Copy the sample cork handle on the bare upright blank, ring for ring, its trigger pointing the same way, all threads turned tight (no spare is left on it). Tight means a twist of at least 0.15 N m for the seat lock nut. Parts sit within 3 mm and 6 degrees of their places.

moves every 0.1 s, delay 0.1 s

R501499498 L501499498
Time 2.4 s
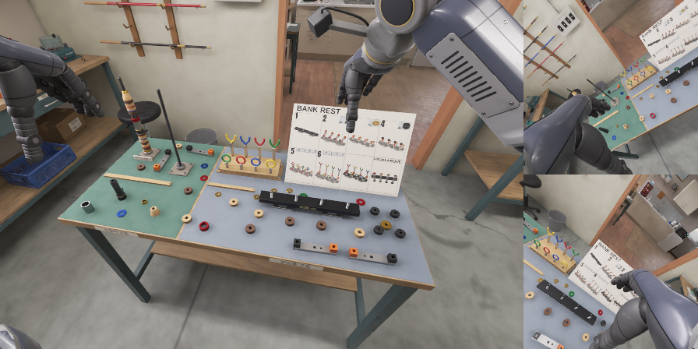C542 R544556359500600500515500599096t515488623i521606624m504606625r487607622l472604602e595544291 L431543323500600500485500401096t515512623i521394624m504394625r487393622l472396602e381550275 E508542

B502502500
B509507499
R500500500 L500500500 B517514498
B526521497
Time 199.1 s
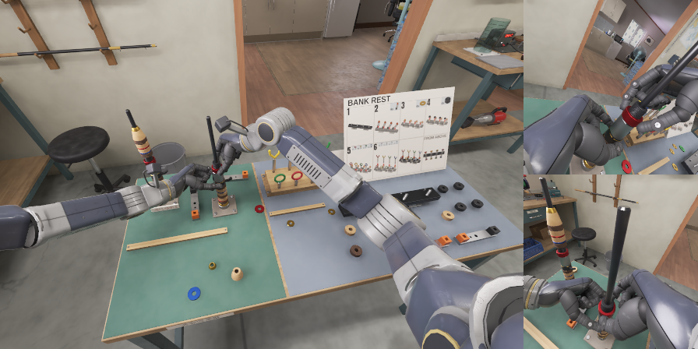C545 R471614370452587489477500597013t514527624i516567625m506543571r490540563l479540557e563600310 L468628370592538509510500400014t515474625i515435626m506455563r490457556l478458550e395565284 E488545

R499499495500544500500m500500497l500500498
R498498495500545500500m500500497r500500497l500500498e468499505
R498498495500545500500e459492508
R497498496500545500500m500500497r500500497l500501498e451489507
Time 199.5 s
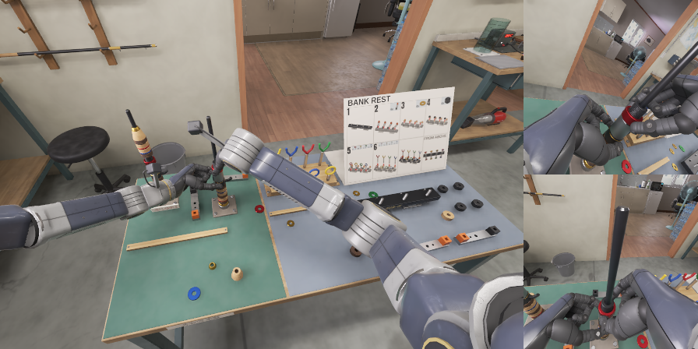C545 R471614370456586525549501587013t514527624i516567625m506543567r490540560l479540554e551601311 L468628370592538509510500400014t515474625i515435626m506455563r490457556l478458550e395565284 E488545

R497498497500546499500e444485505
R497499497500546499500m500500497r500501498l500501498
R497498497500537499500
R498498498500519499500
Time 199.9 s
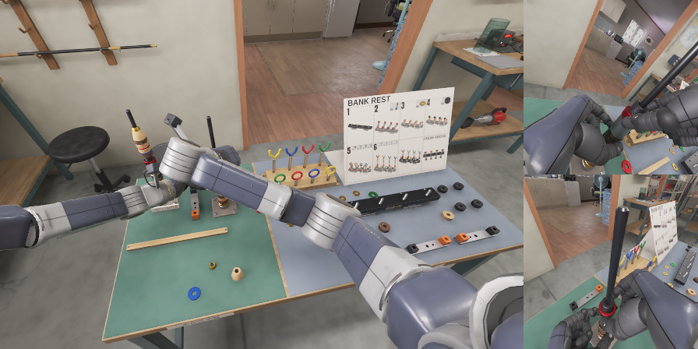C545 R471614370475586544587500549013t513527624i515567625m506543564r491541558l478541552e529595312 L469628370592538509510500400014t515474625i515435626m506455563r490457556l478458550e396565284 E488545

Rt505515496m500501499r499501499l500500498
hold
hold
R501498500500496500500t502508498i501491498l500500501
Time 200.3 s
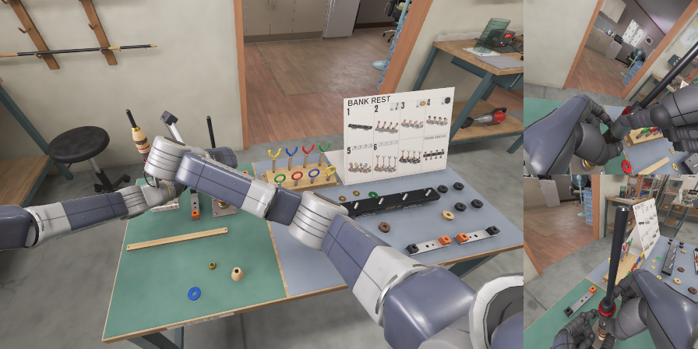C545 R470614369478586545590500545014t514527624i515567625m506544563r490542557l478541551e527595312 L468628370592538509510500400014t515474625i515435626m506455563r490457556l478458550e395565284 E488545

R501498500500491500500t500501500i500499500
R502498501499481500500t500499500i500501500m500499500r501500500e523505504
R502499501499472499500t500498500i501503500
R504500501500465499500t500498500
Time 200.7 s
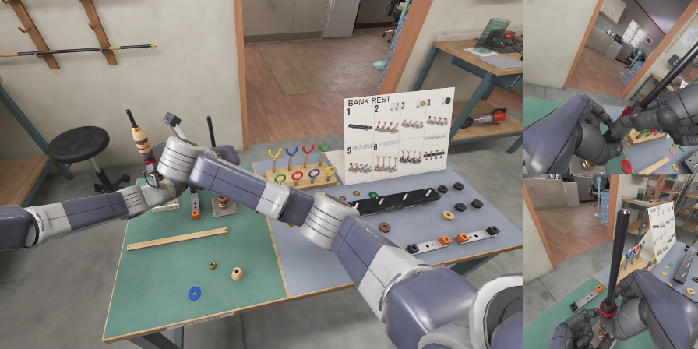C545 R470614370464587535570500572017t513525624i516570626m506543563r491542557l478542552e537598312 L469628370592538509510500400014t516474625i515435626m506455563r490457556l478458550e396565284 E488545

R504500501500461500500i500502500e547511498
R503499502499460500500t500499500e545507497
R502499502499460500500
R501500502500460500500t500499500m500500503r499499502l500500501
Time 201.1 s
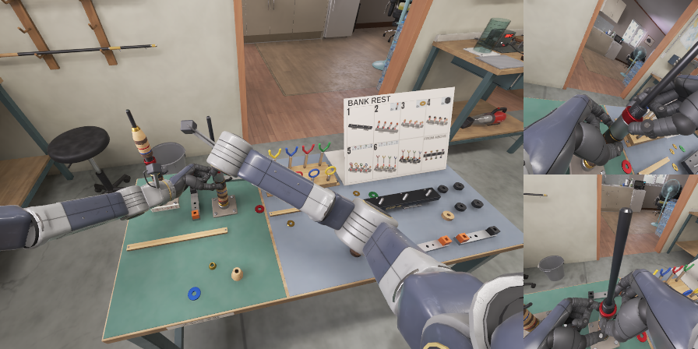C545 R470614370451587508517500599019t513524624i515571626m506543563r491542557l478542552e556601311 L468628370592538509510500400014t515474625i515435626m506455563r490457556l478458550e395565284 E488545

R501500503500459500500t501499500m500500506r499499504l501499504e527494499
R501500503499459500500m500500506l500499503
R501499503499460501500m500500506r500499506l501498505
R499499503500460501500t501500500m500500505
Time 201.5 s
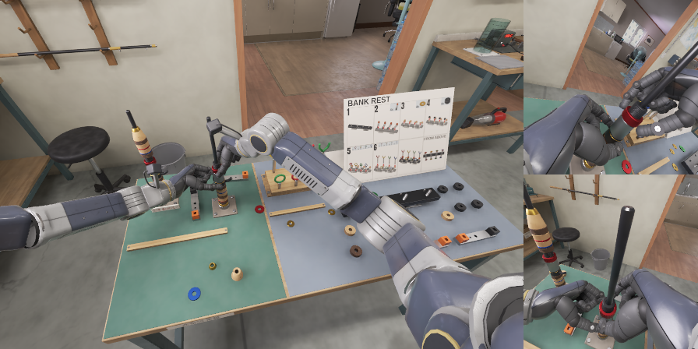C545 R471614370456587479458501591019t514523624i515571626m506543571r490540563l478540557e564598312 L468628370592538509510500400014t515474625i515435626m506455563r490457556l478458550e395565284 E488545

R499498503500463501500m500500502r500500504
R498497501500476501500m500500502r500500502l500500502
Rm500501502
Rr500500501
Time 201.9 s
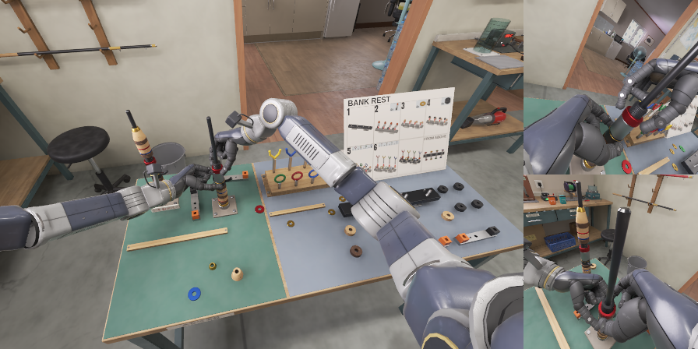C545 R470614371463587467434500575020t515523624i515571626m506543573r490540565l478539559e560593315 L469628370592538509510500400014t515475625i515435626m506455563r490457556l478458550e395565284 E488545

hold
Rt501504500i500495500
R501499499500503500500t501505500
R501499498500507500500t500505500i499494500
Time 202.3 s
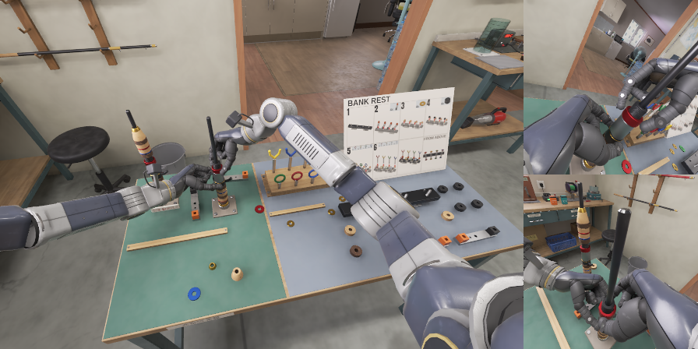C545 R470614371462587468435500576016t515525624i515568626m506544574r490540566l478539559e560594315 L468628370592538509510500400014t515475625i515435626m506455563r490457556l478458550e395565284 E488545

R501500498500515500500t500501500i500498500
R501500497500523500500t501506499i501493498m500500499r500500499
R502500496500531500500t502512497i502487496m500500497r500500497l501500497e510509493
R501500495500538500500t502517495i502484495e504509494
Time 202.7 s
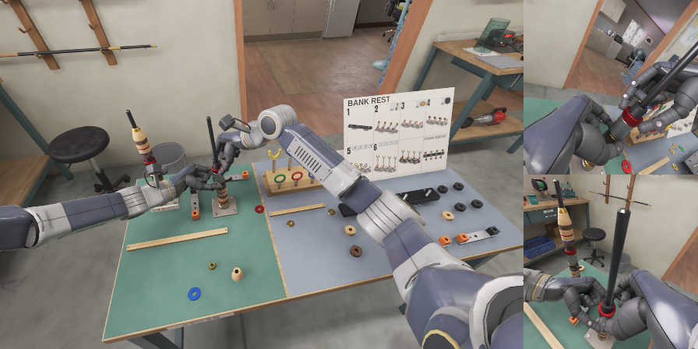C545 R471614370453587485470500595015t515526624i515567625m506544572r490540564l479539558e564597312 L468628370592538509510500400014t515475625i515435626m506455563r490457556l478458550e395565284 E488545

R500500495500542500500m500500497r500500497e491509497
R499500495500542500500i502484496m500500497r500500497l501500498e479506500
R499499495500542500500m500500497l501500498e469502504
R499499495500543500500t502516496m500500497r500500497l500500498e461497506
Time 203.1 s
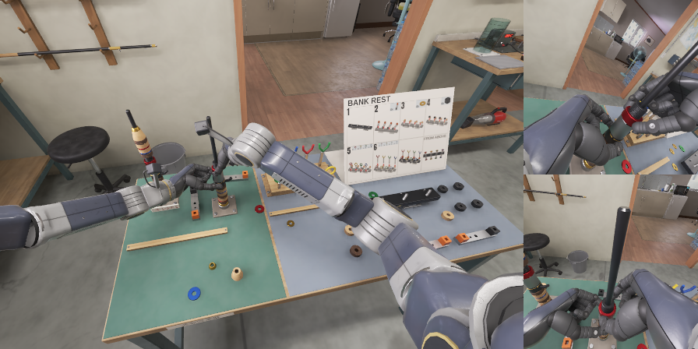C545 R471614370451587512525500597014t514526624i515567626m507544569r490540561l479539555e557600311 L468628370592538509510500400014t515475625i515435626m506455563r490457556l478458550e395565284 E488545

R498499496500543500500i502484495m500500497r500500497l500500498e454492507
R497499496500543500500e448487505
R497499496500543499500t503516496m500500497r500501497l500501498e444483502
R497499497500539499500
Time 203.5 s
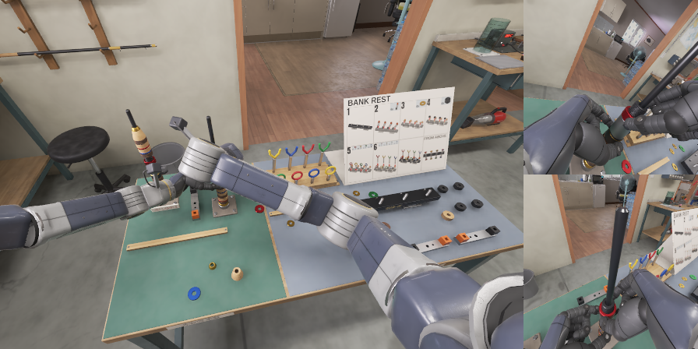C545 R470614370468586539578500563014t514526624i515566625m507544566r490540558l479540553e536596313 L468628370592538509510500400014t515474625i515435626m506455563r490457556l478458550e395565284 E488545

R498499497499525500500t504516496m500500497
Rm500501498r500501499l500501499
hold
hold
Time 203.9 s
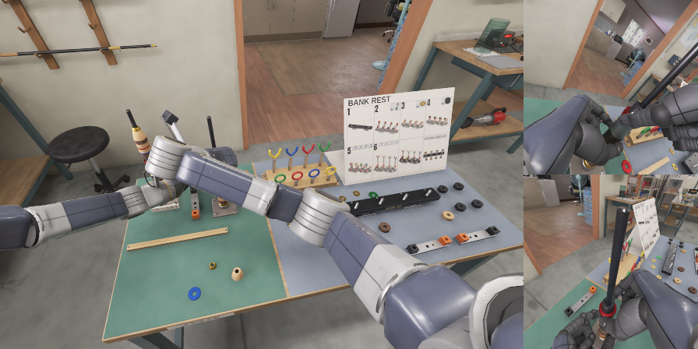C545 R470614370477586545590500544014t514526624i515566625m507545563r490541557l478541552e528593313 L468628370592538509510500400014t515474625i515435626m506455563r490457556l478458550e395565284 E488545

R500499499500500499500r499501499l500501499
hold
R500499499500500500500t501508498i501492498r500501500
Rt500499500i500499500r501499501l500499501
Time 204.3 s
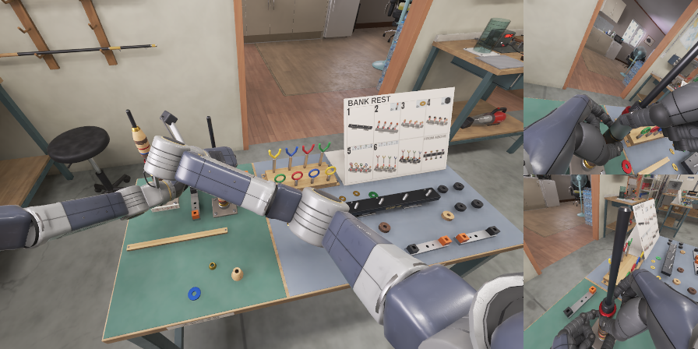C545 R470614370478587545590500544015t514526624i515567625m507545563r490542556l478542551e528593313 L468628370592538509510500400014t515474625i515435626m506455563r490457556l478458550e395565284 E488545

Rt500498500i500501500
Rt500497500i500502500
Rt500497500i500503500
hold
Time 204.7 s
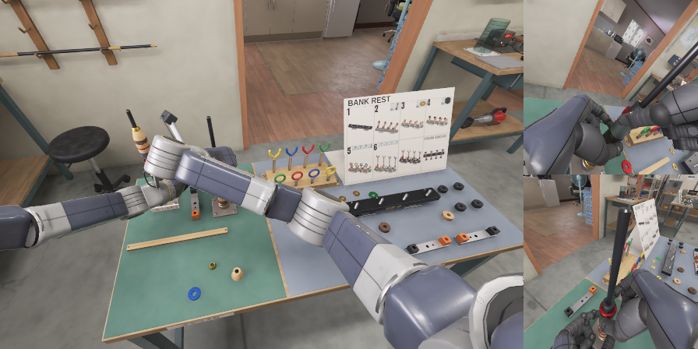C545 R470614370478587545590500544019t513523624i515570626m507545563r491541557l478541552e528593313 L469628370592538509510500400014t515474625i515435626m506455563r490457556l478458550e395565284 E488545

Rt500499500
Rt501500500m500499505r499500503l500500501
R502499499500498500500m500498507r499499504l501497503
R502499499500494500500m500498508l501498505
R502500499500487500500t501500500m500500503r500499505l501499503
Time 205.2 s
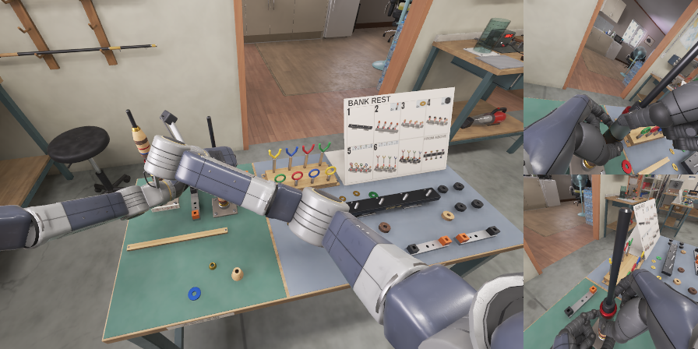C545 R470614370476587544588500548020t514522624i515571626m507543570r490540560l478539555e529594313 L469628370592538509510500400014t515474625i515435626m506455563r490457556l478458550e396565284 E488545

R503500500500477500500m500500502r500500504l501500503 Lt500485496
R504500501500467500500m500500502e543512502
R504499502500461500500r500500502l500500502e550511500
R503499502500458500500m500500502r500500502l500500502e549510496
